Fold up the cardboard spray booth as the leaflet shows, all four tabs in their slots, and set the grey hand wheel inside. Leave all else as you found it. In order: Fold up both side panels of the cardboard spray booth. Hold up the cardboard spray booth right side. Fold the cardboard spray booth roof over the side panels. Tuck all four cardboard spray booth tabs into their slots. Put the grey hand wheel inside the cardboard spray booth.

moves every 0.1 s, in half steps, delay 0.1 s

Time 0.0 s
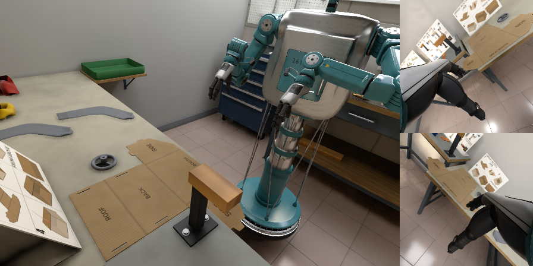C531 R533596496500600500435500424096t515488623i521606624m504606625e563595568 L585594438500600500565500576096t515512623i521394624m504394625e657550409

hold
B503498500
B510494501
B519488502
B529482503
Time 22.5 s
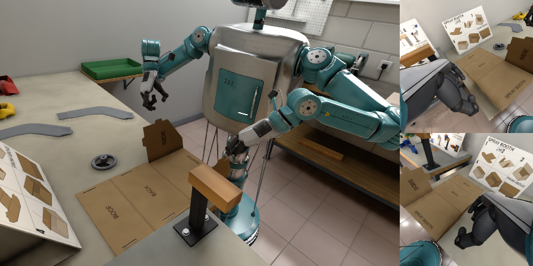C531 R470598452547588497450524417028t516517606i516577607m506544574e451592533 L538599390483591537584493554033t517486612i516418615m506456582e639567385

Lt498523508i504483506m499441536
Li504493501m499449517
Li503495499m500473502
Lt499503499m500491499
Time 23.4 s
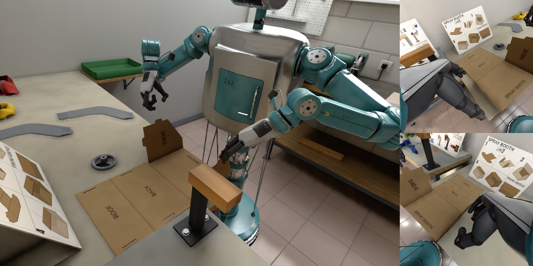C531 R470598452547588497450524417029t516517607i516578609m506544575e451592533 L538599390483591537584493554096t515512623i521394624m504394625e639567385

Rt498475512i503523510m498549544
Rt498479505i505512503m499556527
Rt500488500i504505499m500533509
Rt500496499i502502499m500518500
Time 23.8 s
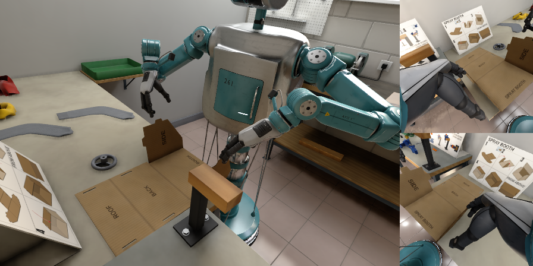C531 R470598452547588497450524417089t515492624i519604625m504588625e451592533 L538599390483591537584493554096t515512623i521394624m504394625e639567385

hold
Rt499499500
Rt499501501i500502500m500500499 Lt500498501i500501501
R496500498498502498500t500512502i500497500m500493500 L496498504498502500500t500488502i500511501m500506500
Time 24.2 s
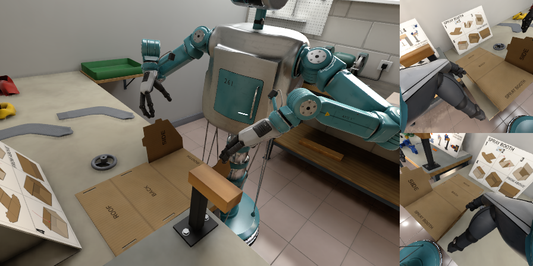C531 R470598452547588497450524417096t515488623i521601626m504605625e451592533 L538599390483591537584493554096t515512623i521394624m504394625e639567385

R490502495496506496500t500516501i500490500m500488500 L489496511494504498500t500483502i500516501m500512500
R479504487493514492500t500513501i500488500m500487501 L477492522486510497500i500513501m500512500
R467504480489524489500t500510499i500490499m500488500 L468488534478516495500t500490500i500511500m500512500
R460504477487530487500t500511500i500490500m500488500 L461486541474520494500t500490500i500512500m500512500
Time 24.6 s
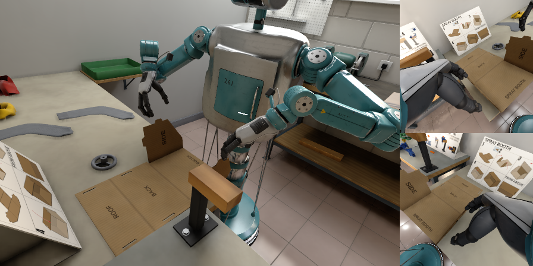C531 R468598451549587493447523419076t515503625i521592626m504594625e452593534 L536598392485593533585495552075t515497625i521409625m504404625e635569384

R456506475485532485500t500513500i500488500m500488500 L457484545472522494500t500490500i500510500m500512500
R456506473485532483500t500502500i500499500m501500500 L455484547470524494500t500490500i500511500m500512500
R456506473483532485500t500509499i500495499m500498499 L455484549470524494500t500491500i500505500m500512500
R456506473483534485500t500501500i500497500m500496500 L455484547470524494500t500492500i500506500m500505500
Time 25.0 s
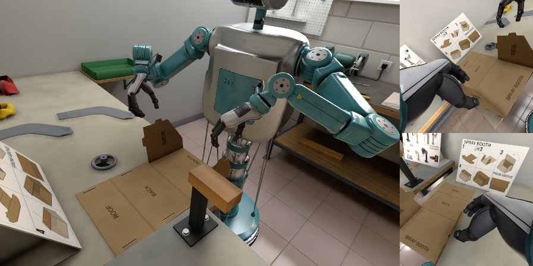C531 R459598445555579473433522430052t515514625i521581625m504582625e456597535 L528595400493599515592501538050t515486625i521423626m504419625e619572380

R456506473485534485500t500503500i500495500m500495500 L455484547470524494500t500497500m500505500
R458506473485532483500m500495500 L455484547470522494500t500500499i500501500m500501500e403482494
R458506473485532485500t501509499i500494500m500498500 L455484549470522494500t501495499i500504499m500504499
R458508473485534485500t501519497i500489498m500495499 L455484549470524494500t500499500i500501500m500501500
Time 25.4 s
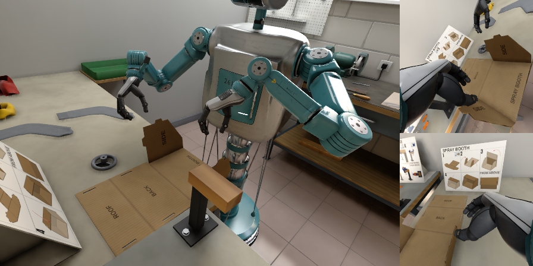C531 R451599439554570454421523443046t515517624i521577625m504579625e460601534 L520593408498600496597503524037t515479625i521428626m504427625e599571378

R458508473485534485500t500498500i500501500m500499500 L455486549472524494500t500496500i500503500m500501500
R460510471487532483500 L457490547472524496500t500501500i500499500
R462514466491528481500 L457494547474526496500
R466522464496526476500 L457502549476530496500t500501500
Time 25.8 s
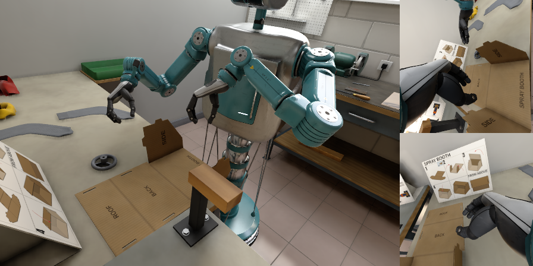C531 R441601431548556433412529461039t516522624i521574625m504575625e465606530 L509589418500596472600502504032t515477624i521430625m504428625e580566380

R469530462504522472500 L457510549480532497500
R471534460510518469500 L459518551482534497500
R469536458512516469500 L459520551482534497500
R471538458512516467500 L457520551482536497500
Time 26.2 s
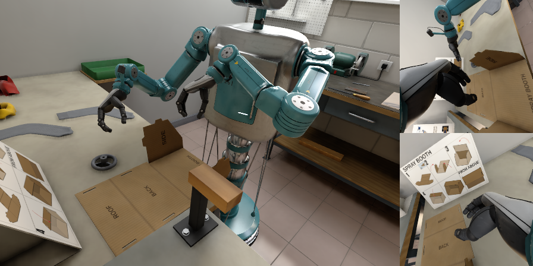C531 R434606423547548426415547476044t515517624i521576625m504576625e466607520 L500591428494591458598498482034t515478624i521429625m504428625e567563385

R471538460512516467500 L457520551484536499500
R471538460512516467500 L459520549484536499500
R471540460512516467500 L459522549484534497500e462488527
R471540460512516467500 L459522549484534497500
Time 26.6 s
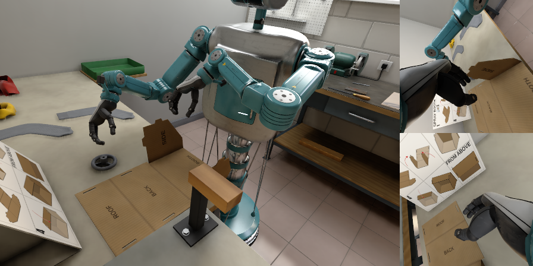C531 R428614415550543425427568490044t515517624i521576625m504576625e464604508 L491595438484585449591492458034t515478624i521429625m504428625e558562391

R471538460512516467500 L459520549484536497500
R471538460510516469500 L461520547484536497500
R473538462510516471500 L463522543484532497500
R480538467510514475500 L466524530488526499500
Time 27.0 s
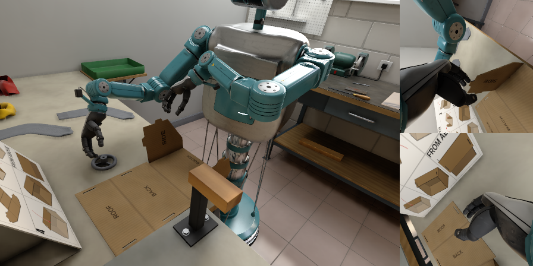C531 R422621406551536422445583503044t515517624i521576625m504576625e461597496 L482599448473579445577483438034t515478624i521429625m504428625e550560398

R488538475507510482500 L471526516492520501500
R497534482503506490500 L478526499496512500500
R503528490 L485522491e504518502
R504516496 L493514490e506518500
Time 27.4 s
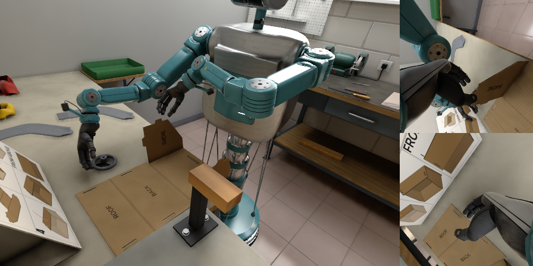C531 R420629400551533420458590510044t515517624i521576625m504576625e459590487 L475604452465575444567478429034t515478624i521429625m504428625e547561402

R502508500502500502500 L498508494500500500500
hold
L500500500
hold
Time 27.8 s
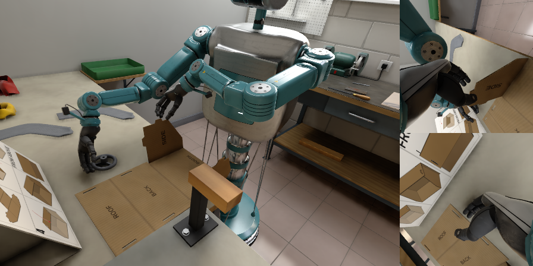C531 R420631400551534421458590511044t515517624i521576625m504576625e460590486 L474606451465575444567478429034t515478624i521429625m504428625e548563401

hold
L500500500
L498506496t500495500i500504500m500505500
L493512490
L489522483t500495500i500504500m500505500e510526499
L487528479t500496500i500504500m500505500e514540501
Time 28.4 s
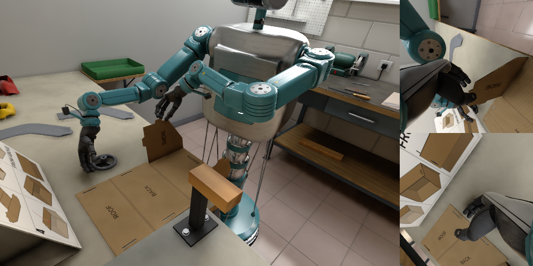C531 R420631400551534421458590511044t515517624i521576625m504576625e460590486 L474608449465575444567478429026t515473624i521432625m504433625e548563401

L488528477t500496500i500504500m500505500e514534499
L489524481t500496500i500505500m500505500
L491520487t500496500i500505500m500505500
L493514492t500496500i500505500m500505500
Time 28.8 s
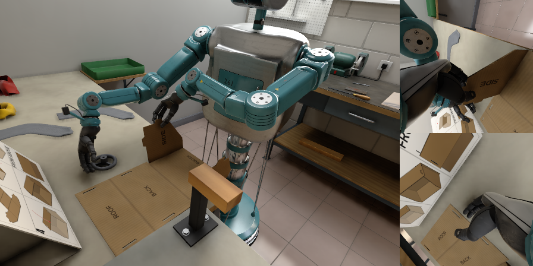C531 R420631400551534421458590511044t515517624i521576625m504576625e459590487 L471613445465575444567478429016t515469624i521438625m504439625e551570401

L498506496t500496500i500505500m500505500
Lt500496500i500505500m500505500
Lt500496500i500505500m500505500
Lt500496500i500505500m500505500
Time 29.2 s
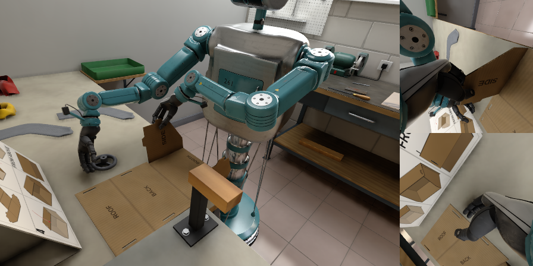C531 R420631400551534421458590511044t515517624i521576625m504576625e459590487 L471614444465575444567478429005t516464624i521444625m504445626e551570401

Lt500496500i500505500m500504500
L500500498t500496499i500503499m500502499
L502496496502500502500t501484494i499509496m500505497
L506492494506500506500t503474488i499515492m501508495
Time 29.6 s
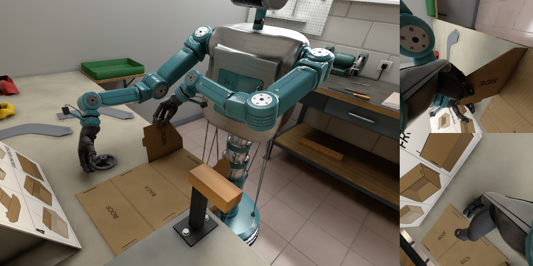C531 R420631400551534421458590511044t515517624i521576625m504576625e459590487 L471614444465575444567478429000t516463625i521447626m504448626e551570401

L511482489513500513500t503472486i499518491m501510494
L517472483519498519500t503472487i498519491m501511495
L523464476524498525500t503473487m500511494
L526462474526500526500
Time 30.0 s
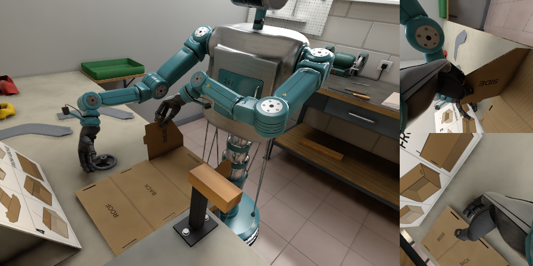C531 R420631400551534421458590511044t515517624i521576625m504576625e459590487 L473610442457576451569493428000t516460624i521448625m506448626e557572396

L528462472528500528500i498518491
L528464470528500528500
L524470474524500525500
L519478479519500519500
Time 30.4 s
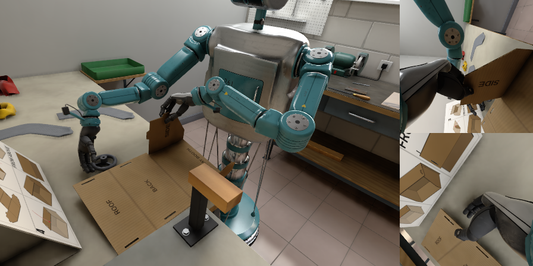C531 R420631400551534421458590511044t515517624i521576625m504576625e459590487 L478602436442574466567520429000t515460624i519449625m505448625e573578388

L511486487513500511500
L506494494506500506500
hold
L500500500
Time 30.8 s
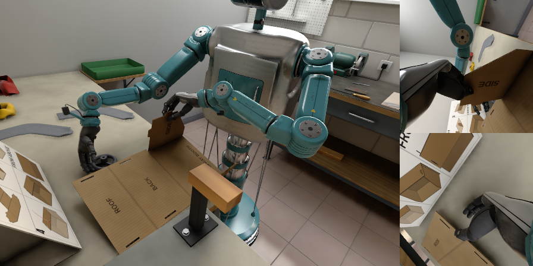C531 R420631400551534421458590511044t515517624i521576625m504576625e459590487 L480599434437572472565531431000t515460624i519448625m505448625e582580386

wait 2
R508504493
R515508487500496500500
R527514476500494500500
R536514466500494500500
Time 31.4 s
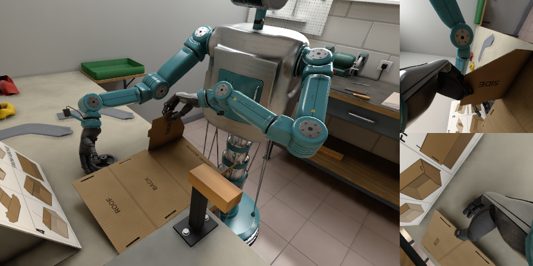C531 R422632398552534421457590510044t515517624i521576625m504576625e460590486 L480599435437572472566531431000t515460624i519448625m505448625e582580386

R543514459500496500500
R545510459500498500500
R542506463500498500500 L496506504498500498500
R532504470 L491516509496500496500
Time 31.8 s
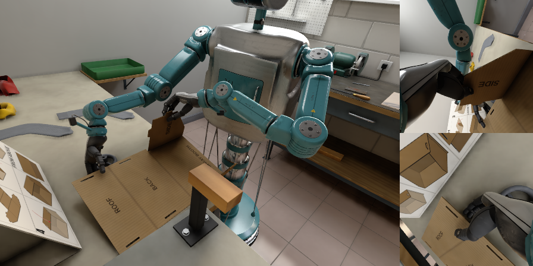C531 R431635390554533423457590509044t515517624i521576625m504576625e464589481 L480599435437572472566530431000t515460624i519448625m505448625e582580386

R519502481 L483530515491498491500
R509502491 L477540522487498487500
R504500498 L473546524485500483500
L473548522485500485500
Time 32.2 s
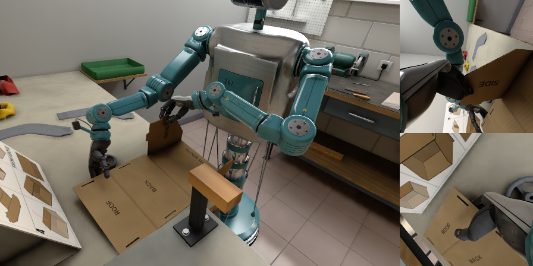C531 R435635386554534423457590509044t515517624i521577625m504576625e466589478 L477606438443575466568520430000t515460624i519448625m505448625e576581389

L481544515489500487500e463496520
L487536511493500490500e477498514
L492524503
Ri501499500 L498522502
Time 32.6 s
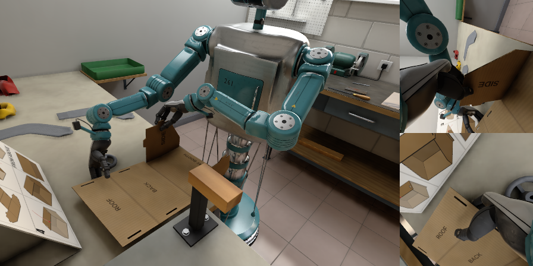C531 R435635386554533423457590509044t515517624i521577625m504576625e466589478 L473614440449576461569510428000t514460624i519448625m505448625e567581393

L502518500
hold
hold
R500496498500498504500 L506518496500500496500
R502492498501496508500i500498500 L509518491498500494500
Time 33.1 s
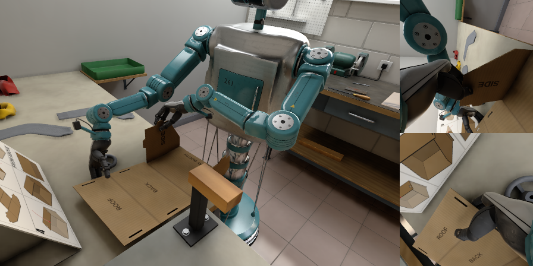C531 R435635386554533423457590509044t515517624i522577625m504576625e466589478 L472614441448576461569510428000t513460624i518448625m505448625e567581394

R504484498503494516500 L515518487495500492500
R506478498504492524500 L519518483
R508472499504490530500 L521520481502500498500t507473487i501519491m500512494
R510470501504490532500i499499500 L521520481506498504500t505473487m500510495
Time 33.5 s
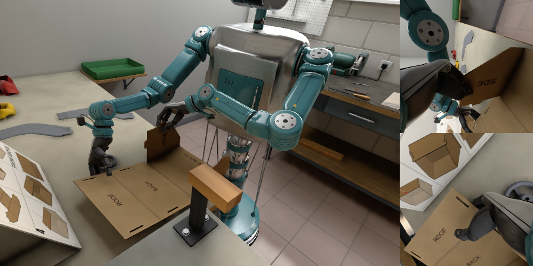C531 R436632386553540426448585509044t515517624i521576625m504576625e467591479 L474614439449576459569506428000t513460624i518448625m505448625e568580392

R512464503502488534500e492514527 L519520483508498505500
R514462507500484536500e478510537 L513520489508500503500
R517456515496482534500e479512541 L508518493
R519452521492480533500e485516543 L504518498
